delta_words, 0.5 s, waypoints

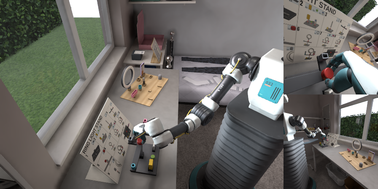R -44 822 618, 0 100 0, -60 0 80, 25, tips 12 28 124, 24 68 125, 6 67 125, -10 41 57, -22 41 52. Base. Camera 1002, -3 63 78, 100 4 0

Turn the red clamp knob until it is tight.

R left 1 up 8 near 1 ccw 3 open 18t498490500i500507500m500510500r500499504l500499503 B500500500
